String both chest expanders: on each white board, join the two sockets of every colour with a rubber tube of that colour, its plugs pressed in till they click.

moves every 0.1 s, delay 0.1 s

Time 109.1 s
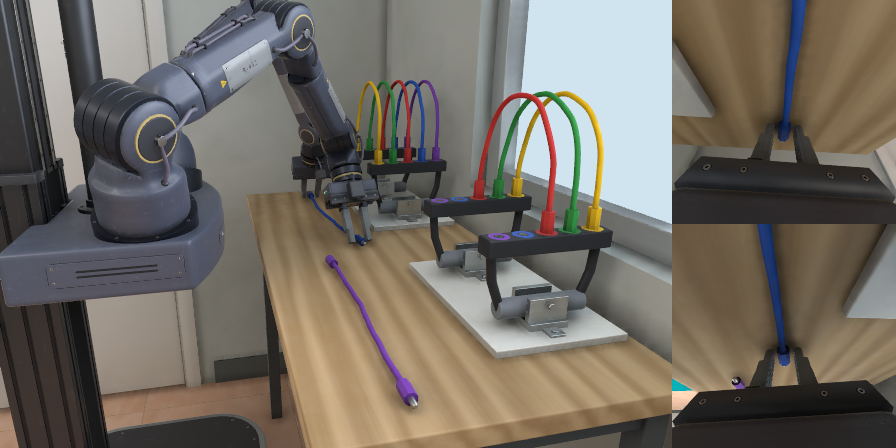C517 R512592516518587454593500536027e476485494 L480592620490587549402499481027e459469574

hold
L500500499
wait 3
R500492499 L500492499
R500484497501500500500 L500483497499500499500
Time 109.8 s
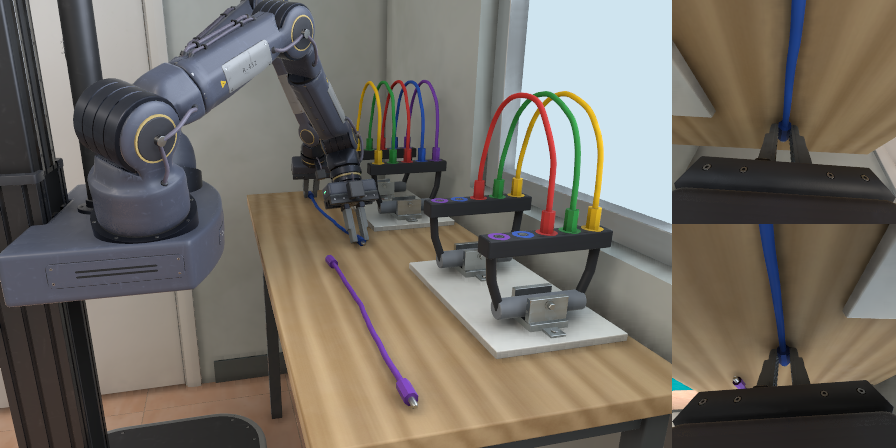C517 R511592516518587454593500536015e476485494 L480592620490587549402499481015e459469575

R501474487507503499500 L502474486494498495500
R502470475514506499500 L504470474489495492500
R504467467518508499500 L507467465486493490500
R504469465518508499500 L508469460485493490500
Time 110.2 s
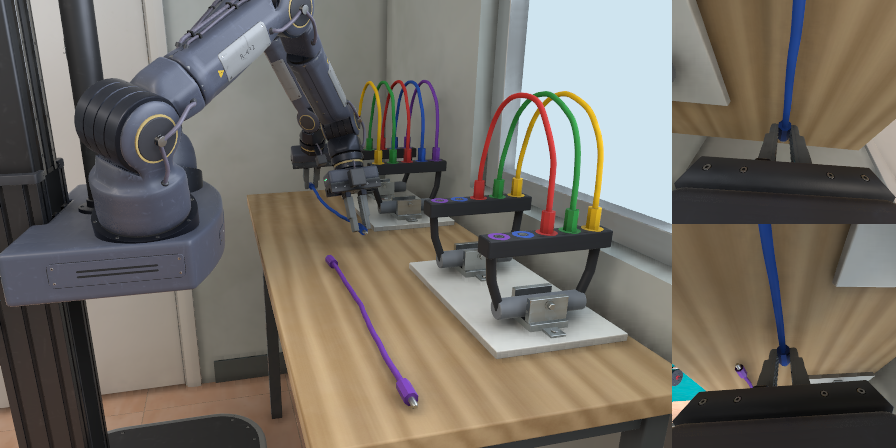C517 R512583511517591462595495532015e476473485 L481583615494591541403504478015e449461575

R506471464517508498500 L510471457485493490500
R507473463517508498500 L512472455486493491500
R509474460517508499500 L514473452486493491500
R510475458516508499500 L515475450486494491500
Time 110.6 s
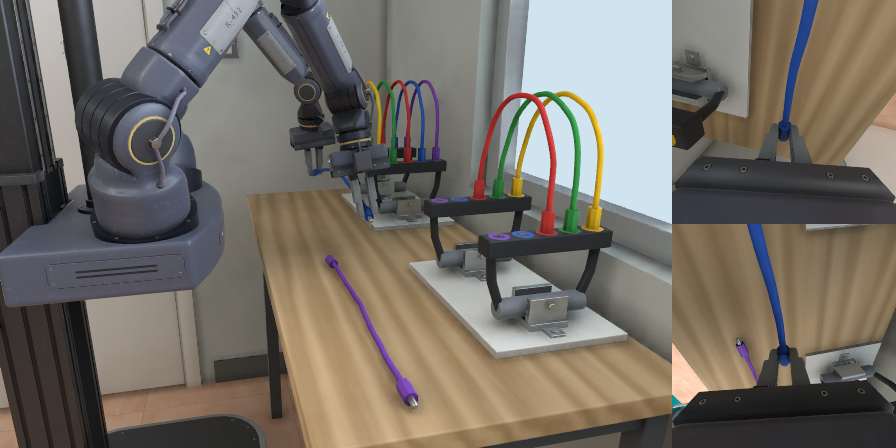C517 R515570496517597485597486518015e475455461 L485570597504598521407512466015e434452575

R511476458516507499500 L516477448486494491500
R512478459515507498500 L517479448487494491500
R513480459515507498500 L518480447487494491500
R512482460514506499500 L518482448488494492500
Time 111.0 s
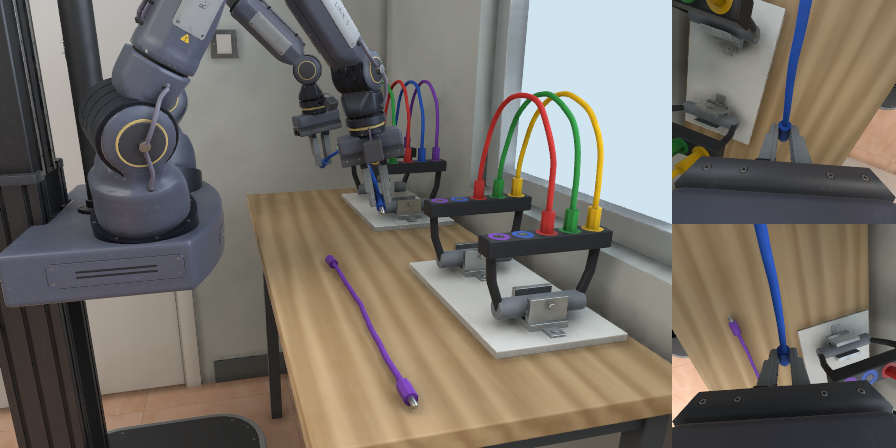C517 R520560478519598507598481503015e470447435 L492560575516599502412515455015e426448572

R513484461514506499500 L519483448488494492500
R515484460514506499500 L521484447488495492500
R514486462513506499500 L520486449489495493500
R515486462513506499500 L521486447489495492500
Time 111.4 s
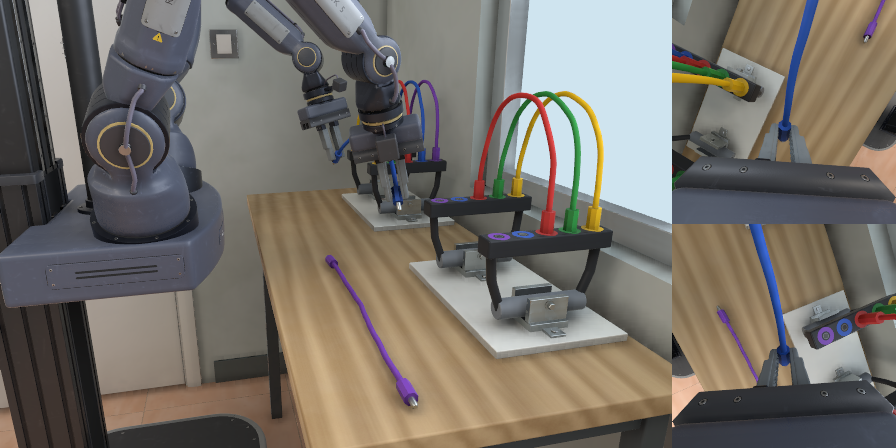C517 R526553461522594525598480490015e463446415 L501553553528595487418517445015e425446570

R516487463513506498500 L521487448489495492500
R516488464512505498500 L522488449489495493500
R517490465512505499500 L523489449490496493500
R518490466512505499500 L524490448490496493500
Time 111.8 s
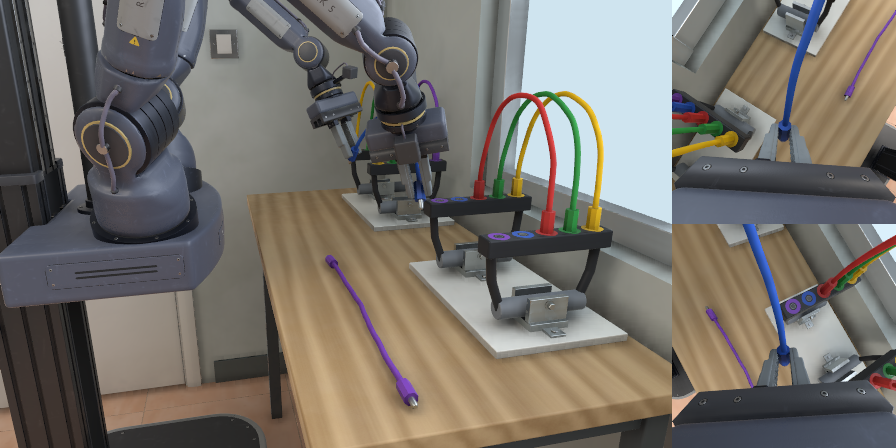C517 R532548446526588540596481478015e458448403 L510548531539589475425515436015e430446566

R518491467512506499500 L524491448490495493500
R517492469512506499500 L524492451490495493500
R518493472512505498500 L525492452490495492500
R520493473512505498500 L527493451489495492500
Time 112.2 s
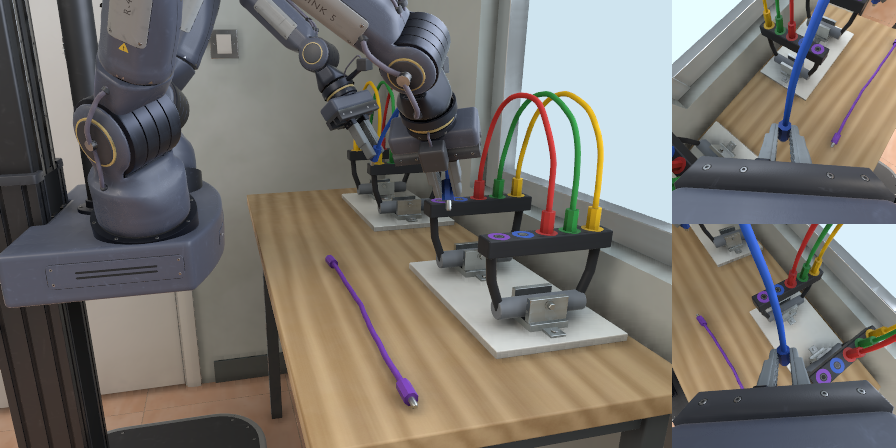C517 R540544431531579552593485467015e458452395 L521544509549580466431513429015e439446558

R521494476512506499500 L528494451490495493500
R521495478513506499500 L530495452490495493500
R521497484512505498500 L530496457490496492500
R521497488512506498500 L530497460489496492500
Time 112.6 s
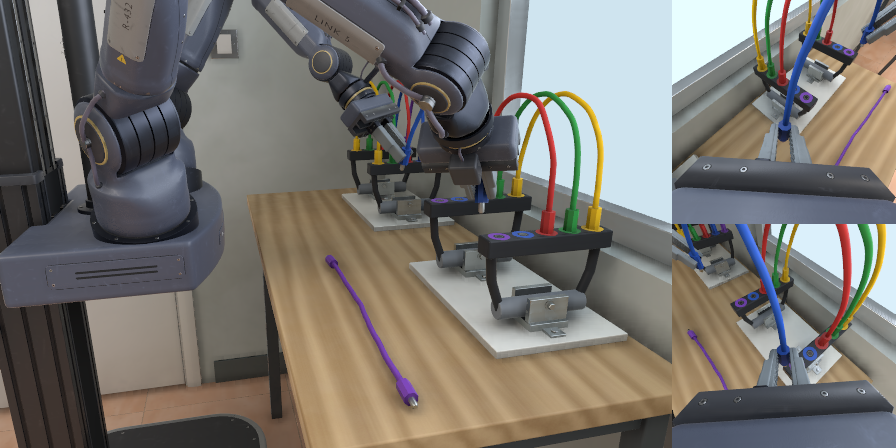C517 R549542420537568563590490457015e462459388 L533542488559569459437508422015e449449544

R519498495511505499500 L527498469491496494500
R518499500510504499500 L525499475492496494500
R517500507509504499500 L525500480492496494500
R517501511509505499500 L525501483492496494500
